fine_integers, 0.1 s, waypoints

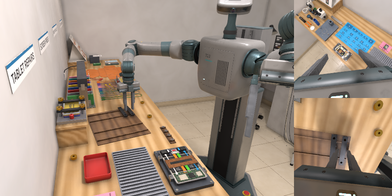R 440 -365 784, 0 0 -100, -98 18 0, 34. L 577 539 1103, 41 25 -88, 52 -85 0, 128. Base. Camera 1042 697 1361, -53 -76 -39, -82 57 1
43997,-36527,78430,-20124,24124,67,3393,57665,53904,110310,-28105,-7897,-7148,12800,0,0,0

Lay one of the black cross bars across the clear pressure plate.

44039,-36562,77727,-20007,24199,39,3393,57647,53867,110356,-28099,-7894,-7153,12800,-8,-27,3
